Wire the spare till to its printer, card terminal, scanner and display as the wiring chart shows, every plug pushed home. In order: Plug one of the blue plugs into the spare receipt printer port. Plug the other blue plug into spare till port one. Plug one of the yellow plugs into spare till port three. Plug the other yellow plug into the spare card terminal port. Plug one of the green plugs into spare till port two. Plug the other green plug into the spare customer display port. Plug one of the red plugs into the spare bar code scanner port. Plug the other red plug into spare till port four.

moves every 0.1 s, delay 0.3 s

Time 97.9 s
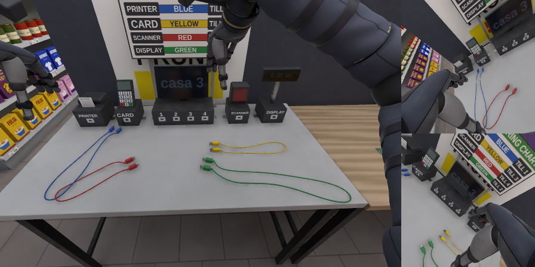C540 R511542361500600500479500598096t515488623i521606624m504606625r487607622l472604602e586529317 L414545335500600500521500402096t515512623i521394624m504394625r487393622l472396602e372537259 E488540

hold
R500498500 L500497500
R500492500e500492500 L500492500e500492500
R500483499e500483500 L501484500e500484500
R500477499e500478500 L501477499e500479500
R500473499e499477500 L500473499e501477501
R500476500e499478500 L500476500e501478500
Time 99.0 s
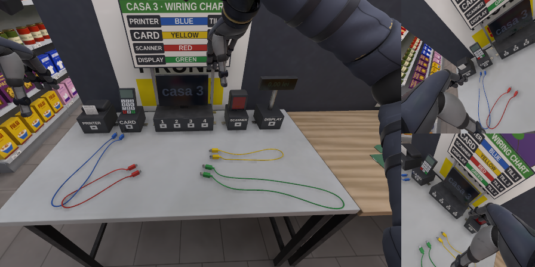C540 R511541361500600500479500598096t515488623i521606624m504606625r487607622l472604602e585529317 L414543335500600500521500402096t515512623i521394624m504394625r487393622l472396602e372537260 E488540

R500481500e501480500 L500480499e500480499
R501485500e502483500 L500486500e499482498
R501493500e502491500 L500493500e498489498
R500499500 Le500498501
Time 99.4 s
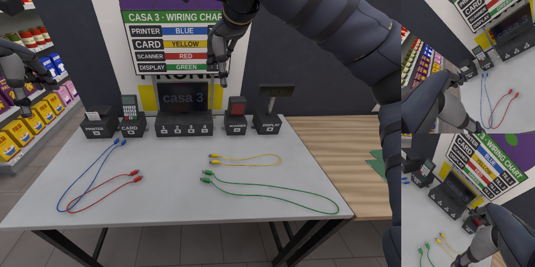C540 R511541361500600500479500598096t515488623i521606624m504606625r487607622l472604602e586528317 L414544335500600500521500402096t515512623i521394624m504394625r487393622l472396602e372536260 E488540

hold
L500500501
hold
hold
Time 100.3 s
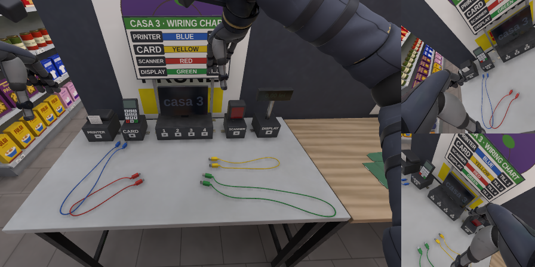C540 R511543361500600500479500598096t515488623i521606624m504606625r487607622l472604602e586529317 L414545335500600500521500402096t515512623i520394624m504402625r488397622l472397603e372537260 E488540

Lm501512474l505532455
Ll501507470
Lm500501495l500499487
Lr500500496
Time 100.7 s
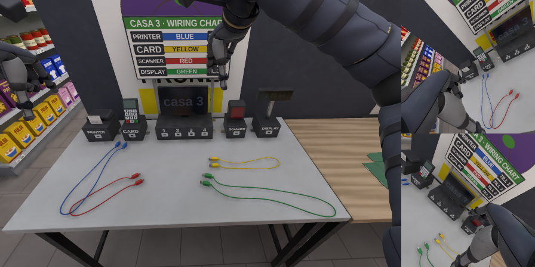C540 R511542361500600500479500598096t515488623i521606624m504606625r487607622l472604602e586529317 L414545335500600500521500402071t515512623i515396624m506455579r490460574l479462573e372537260 E488540

B500500505
B500500516
B500500529
R497500499 L497500498 B500500541
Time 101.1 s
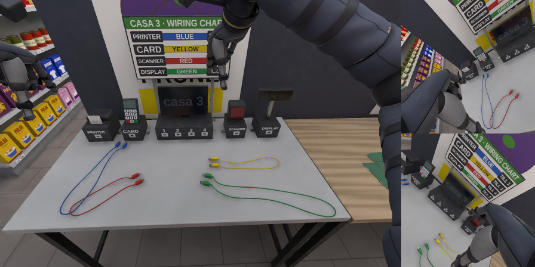C540 R511543361500600500479500598096t515488623i521606624m504606625r487607622l472604602e586529317 L414545335500600500521500402071t515512623i515396624m506456575r490460567l479461560e371537259 E488540

B500500552
B500500561
R499499500 L499500499 B500500567
B500500572
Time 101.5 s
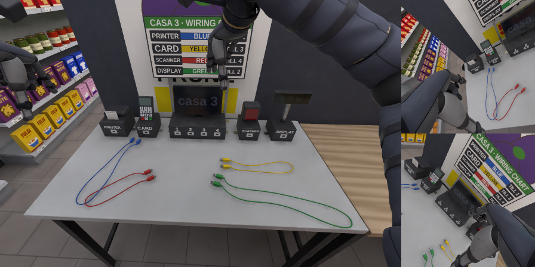C540 R510543361500600500479500598096t515488623i521606624m504606625r487607622l472604602e588529315 L414545335500600500521500402071t515512623i515396624m506456574r490460567l479461560e372537262 E488540

B500500574
R499500499 B500500574
B500500571
B500500566
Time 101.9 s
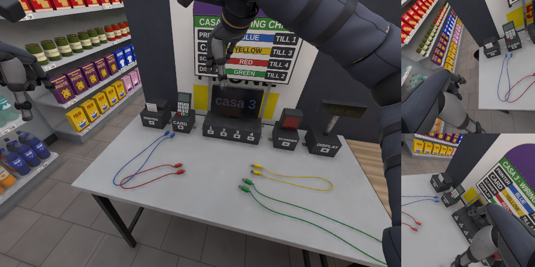C540 R510543362500600500479500598096t515488623i521606624m504606625r487607622l472604602e586529317 L414545335500600500521500402071t515512623i515396624m506456574r490460567l479461560e371537259 E488540

B500500560
B500500551
R502499500 B500500540
B500500528
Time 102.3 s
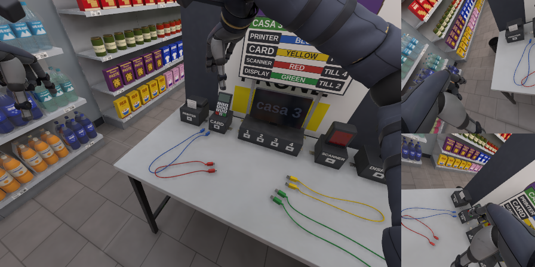C540 R510543361500600500479500598096t515488623i521606624m504606625r487607622l472604602e586529317 L414545335500600500521500402071t515512623i515396624m506456574r490460567l479461560e372537259 E488540

R503500500 L502499501 B500500516
L503499501 B503500505
B512500500
B525500499
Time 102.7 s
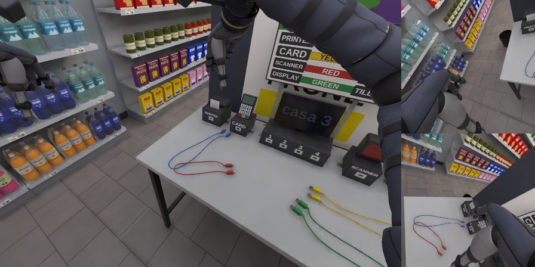C540 R510542362500600500479500598096t515488623i521606624m504606625r487607622l472604602e587529317 L414545335500600500521500402071t515512623i515396624m506456574r490460567l479461560e372537260 E488540

B539500500
B549500501
B555500501
R500501502 B558500501
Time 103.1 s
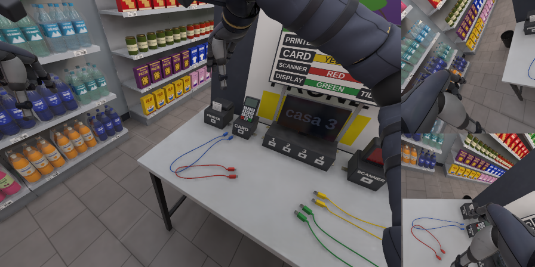C540 R511542362500600501479499598096t515488623i521606624m504606625r487607622l472604602e585529319 L414544335500600501521501402071t515512623i515396624m506456574r490460567l479461560e371537261 E488540

L501499499 B557500501
B552500501
B543500501
B531500501
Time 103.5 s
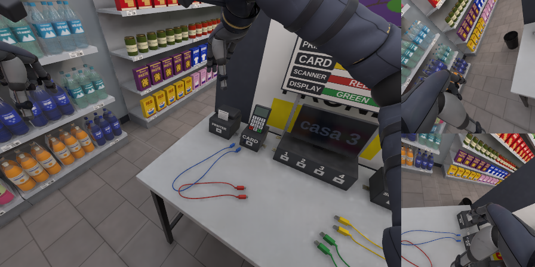C540 R511543361500600500479500598096t515488623i521606624m504606625r487607622l472604602e586529317 L414545335500600500521500402071t515512623i515396624m506456574r490460567l479461560e372537259 E488540

B518500501
B506500498
B500500491
B499500480
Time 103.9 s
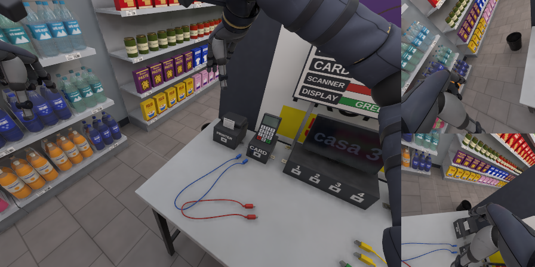C540 R511543361500600499479501598096t515488623i521606624m504606625r487607622l472604602e587529314 L414546335500600499521499402071t515512623i515396624m506456574r490460567l479461560e372537257 E488540

R502500500 B499500468
L502502504 B500500457
B500500448
R502500500 B500500441
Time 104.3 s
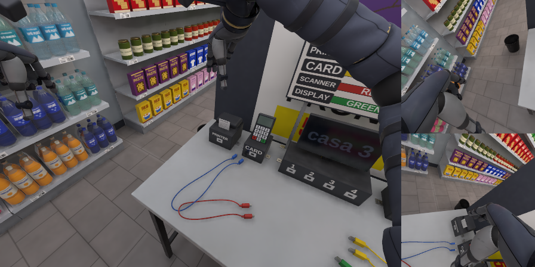C540 R511542361500600500479500598096t515488623i521606624m504606625r487607622l472604602e587529318 L414545335500600500521500402071t515512623i515396624m506456574r490460567l479461560e372537260 E488540

R502499498 L502498499 B500500434
B500500429
R501500500 B500500425
B500500424
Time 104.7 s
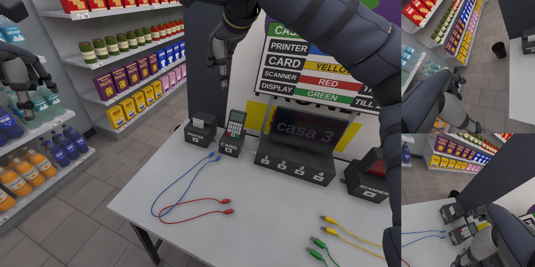C540 R511542361500600500479500598096t515488623i521606624m504606625r487607622l472604602e587529317 L415545335500600500521500402071t515512623i515396624m506456574r490460567l479461560e372537260 E488540

B500500423
B500500424
B500500427
B500500433
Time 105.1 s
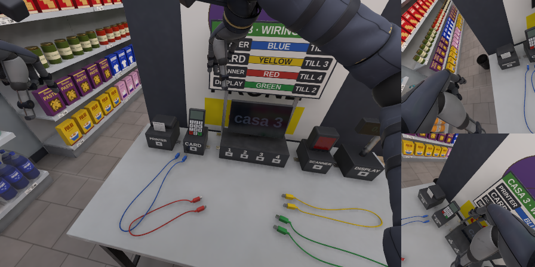C540 R511543361500600500479500598096t515488623i521606624m504606625r487607622l472604602e587529316 L415545335500600500521500402071t515512623i515396624m506456574r490460567l479461560e372537260 E488540

B500500439
B500500446
L499500499 B500500455
B500500465
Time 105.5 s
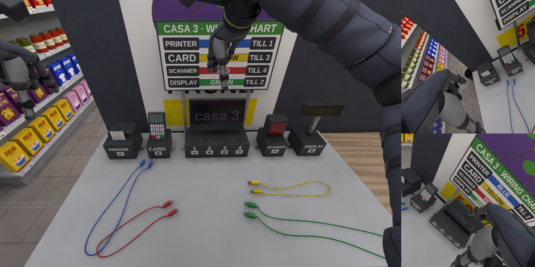C540 R511543361500600500479500598096t515488623i521606624m504606625r487607622l472604602e586529317 L415545335500600500521500402071t515512623i515396624m506456574r490460567l479461560e372537260 E488540

R498499499 B500500476
L498500499 B500500487
R497500500 L497500498
hold
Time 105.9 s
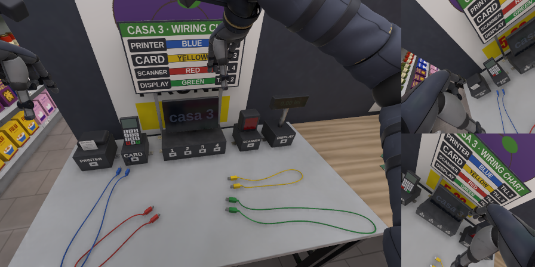C540 R511542361500600500479500598096t515488623i521606624m504606625r487607622l472604602e586529317 L415545335500600500521500402071t515512623i515396624m506456574r490460567l479461560e371537260 E488540

hold
hold
hold
L499511502505497495500t500497501i500503501
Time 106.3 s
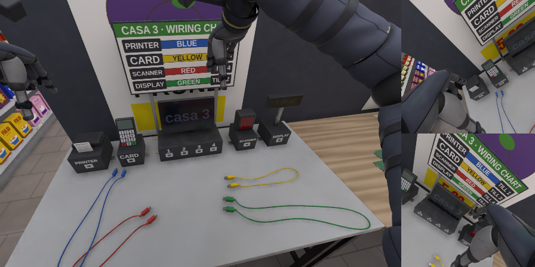C540 R511542361500600500479500598096t515488623i521606624m504606625r487607622l472604602e586529317 L414545335500600500521500402071t515512623i515396624m506456574r490460567l479461560e372537260 E488540

L495524504510494489500t500489501i500512501
L492537505510491487500t500489501i500512501
L492547508508490488500t500487500i500511499
L493552510507489489500t500489500i500510500
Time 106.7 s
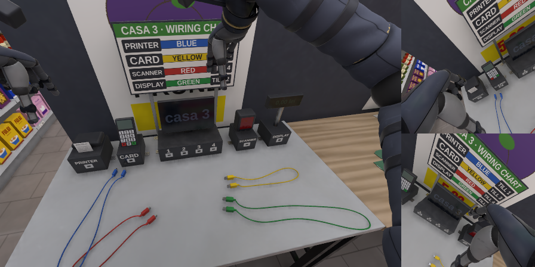C540 R511543361500600500479500598096t515488623i521606624m504606625r487607622l472604602e586529317 L414550336508599507525505403064t515508624i515401626m506456574r490460567l479461560e368542255 E488540

L495553511506487490500t500487500i500511500
L495553511505486491500t500487500i500512500e496517488
L494552510504485492500t500489500i500511500
L494550509504484492500t500490500i500512500
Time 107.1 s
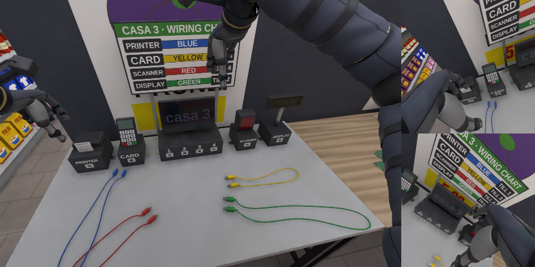C540 R511543361500600500479500598096t515488623i521606624m504606625r487607622l472604602e586529317 L411572341522595521543509410041t515492624i515417626m506456574r490460567l479461560e365554247 E488540

L495549510504483493500t500491500i500505500
L497546509504483494500t500491500i500506500
L498542509504483494500t501494499i501510498m500500499r500499498l500499499
L497540508504482494500t500499500i500503500m500499500r500500499
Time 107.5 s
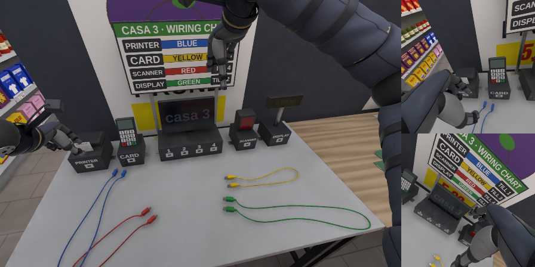C540 R511542361500600500479500598096t515488623i521606624m504606625r487607622l472604602e586529317 L409592345527591531562508422023t515480624i515429626m506457574r490460567l479461560e364559245 E488540

L497538507504482495500t500493498i500507498m500500499r500500499l500500499e508518513
L498535507503482495500t501482495i502515495m500500497r500500498l500500498
L498533507503482495500t499500500i499497500m500500501r500500501l500500501
L499531506504482496500t499506502r500500501
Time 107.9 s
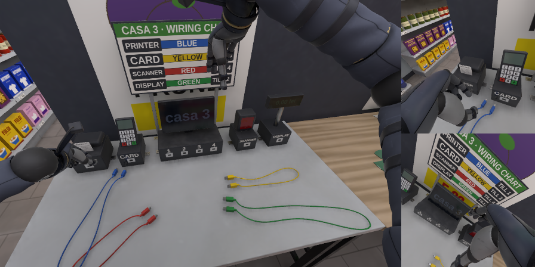C540 R511542361500600500479500598096t515488623i521606624m504606625r487607622l472604602e586529317 L408611349525587543581505441013t516474624i516436625m506456574r490460566l479461559e366569249 E488540

L499529505504482496500i498489503m500500502
L500526505504482496500t500504501
L500524505504483496500
L500521504504485497500e514514513
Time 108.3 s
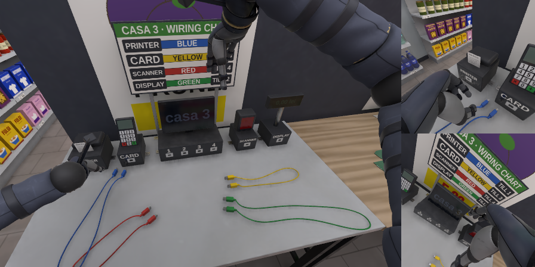C540 R511542361500600500479500598096t515488623i521606624m504606625r487607622l472604602e586529317 L407627353517582555595501469012t515472624i515434625m506456574r490460566l479461560e373580256 E488540

L501518504503487498500
L501516504501493499500
L500516504500498499500
L499510502
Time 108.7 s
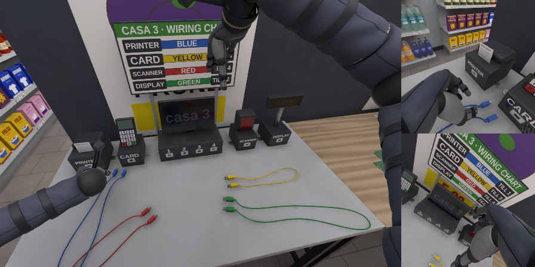C540 R511543361500600500479500598096t515488623i521606624m504606625r487607622l472604602e586529317 L407636356507578562600497492013t515473624i515434625m506456574r490460566l479461560e379588262 E488540

hold
hold
hold
hold
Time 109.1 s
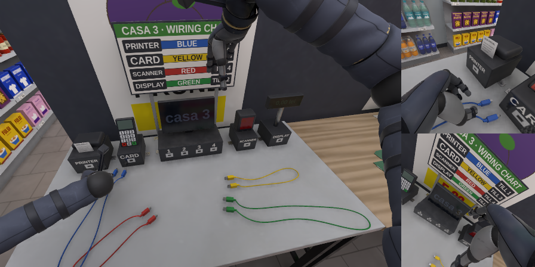C540 R511543361500600500479500598096t515488623i521606624m504606625r487607622l472604602e586529317 L406641357507578563600496494013t515473624i515434625m506456574r490460566l479461560e381590263 E488540

L499507507501501500500
L499514513
L499519517501502501500
L499521518
L500519515e511505511
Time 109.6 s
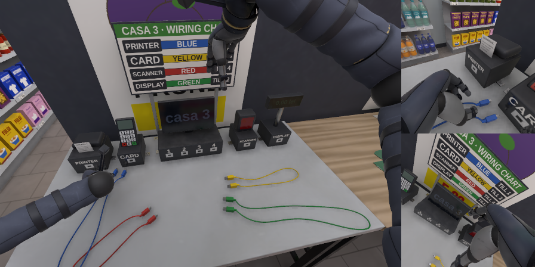C540 R511543361500600500479500598096t515488623i521606624m504606625r487607622l472604602e586529317 L406644360508577563600496493013t515473624i515434625m506456574r490460566l479461560e382591264 E488540

L501515512
L500510509
L500507505
hold
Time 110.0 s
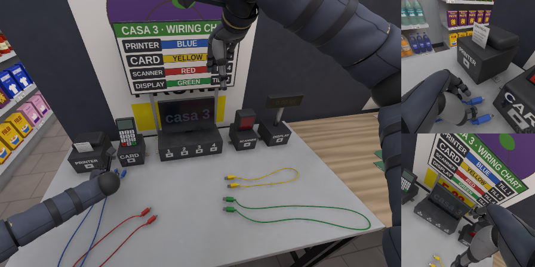C540 R511543361500600500479500598096t515488623i521606624m504606625r487607622l472604602e586529317 L406652367508577564600497491013t515473624i515434625m506456574r490460566l479461560e387594268 E488540

L501501500
hold
hold
Lt500495500i500504500
hold
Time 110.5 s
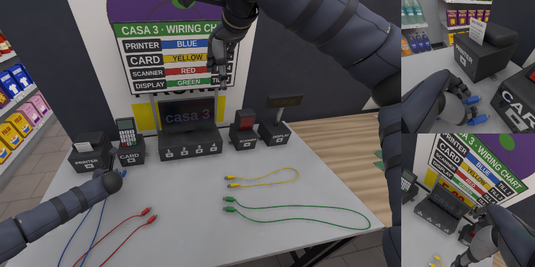C540 R511543361500600500479500598096t515488623i521606624m504606625r487607622l472604602e586529317 L406653368508577564600497491013t515473624i515434625m506456574r490460566l479461560e389595270 E488540

Lt500495500i500505500
Lt500496500i500505500
L500501500t500496500i500505500
Lt500496500i500505500
Lt500496500i501506500
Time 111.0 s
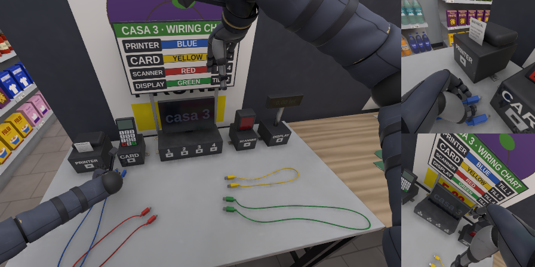C540 R511543361500600500479500598096t515488623i521606624m504606625r487607622l472604602e586529317 L406653368508577564600497491007t515468624i516437625m506456574r490460566l479461560e389595270 E488540

Lt500499500i500502500
Lt500494498i501507497m500500499r500500499l500500499
Lt501487495i502513494m500500497r500500497l501500497
Lt502483493i503517493
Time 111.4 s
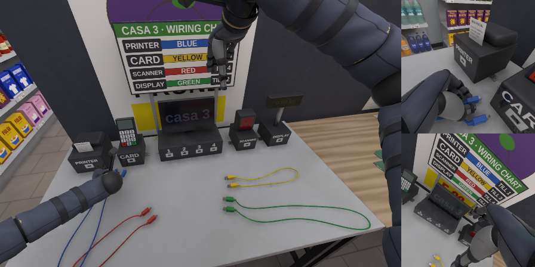C540 R511543361500600500479500598096t515488623i521606624m504606625r487607622l472604602e586529317 L406653368508577564600497491001t515465625i516442626m506456574r490460566l479461560e389595270 E488540

Lm500500497r500500497l501500497
L500499500t501486495i502513495m500500497r500500497l500500498
L500495500t500492498i501508498m500500497r500500497l500500498
L499488500t500493498i501506498m500500497r500500497l500500498
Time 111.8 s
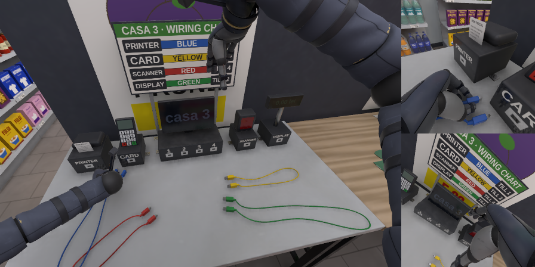C540 R511543361500600500479500598096t515488623i521606624m504606625r487607622l472604602e586529317 L406654368508577564600497491000t516464624i516443625m506456572r490460564l479461558e389595269 E488540

L499482500i501507498m500500497r500500497l500499498
L500479500t501493498m500500497l500499498
L501477501m500500497r499499498l500499498
L500479500e494489501
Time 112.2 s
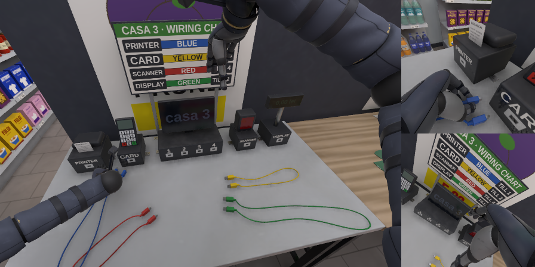C540 R511543361500600500479500598096t515488623i521606624m504606625r487607622l472604602e586529317 L406650368508577564600497491000t515464624i516443625m506456568r491460560l479460555e387593269 E488540

L500482500
L500488500m500499499r500498499l500499499
L500495500
hold
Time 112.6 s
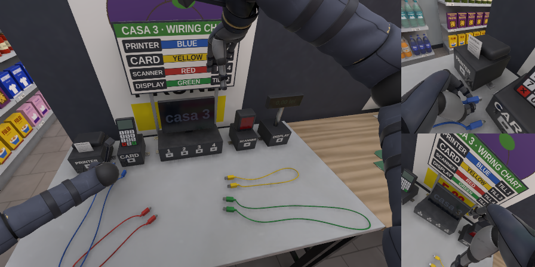C540 R511543361500600500479500598096t515488623i521606624m504606625r487607622l472604602e586529317 L406641368508577564600497491000t515464624i516442625m506456565r490459558l478459552e385589269 E488540

hold
hold
L498491499499499497500
L496483496497497493500
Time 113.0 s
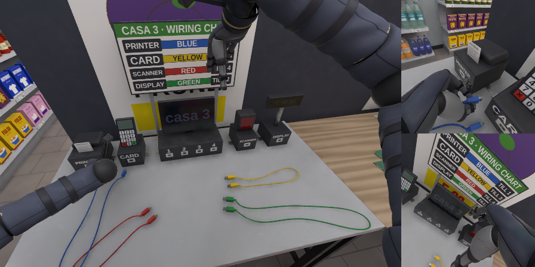C540 R511543361500600500479500598096t515488623i521606624m504606625r487607622l472604602e586529317 L406639368508577564600497491000t515464624i516442625m507455564r490458557l478458552e385589269 E488540

L491482493496495489500
L487486490495493486500
L484491488496493484500
L484495488497493483500
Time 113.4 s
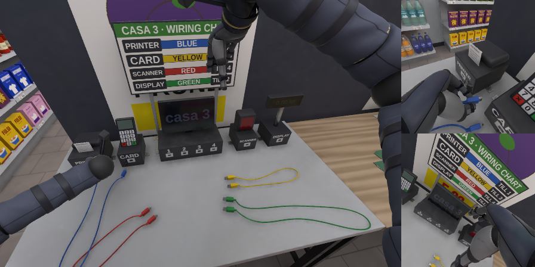C540 R511543361500600500479500598096t515488623i521606624m504606625r487607622l472604602e586529317 L405635367510578562599492494000t515464624i516442625m507455564r490458557l478458552e383587269 E488540

L484499489499493483500e487494483
L484502490500494482500
L485503490501495482500
L486505491501495482500m500500499
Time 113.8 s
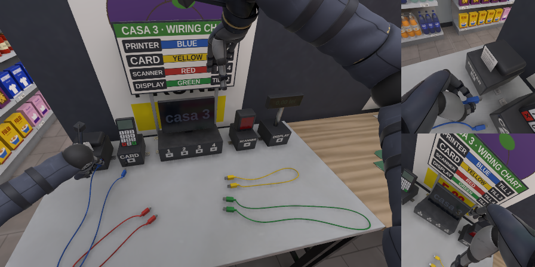C540 R511543361500600500479500598096t515488623i521606624m504606625r487607622l472604602e586529317 L399631362524577560594466507000t515464624i516443625m507455564r490458557l478458552e377584261 E488540

L486506493502495482500
L487506494502496482500
L489507495502496482500
L489507496503496482500
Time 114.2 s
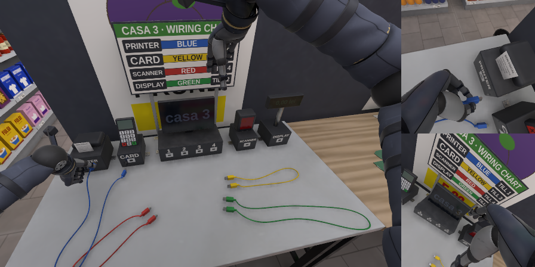C540 R511543361500600500479500598096t515488623i521606624m504606625r487607622l472604602e586529317 L393632358539567563580441513001t515464624i516443625m507455564r490458557l478458552e373584253 E488540

L490508496503496482500
L490508497503497482500
L492509498503497482500
L492509499503497482500
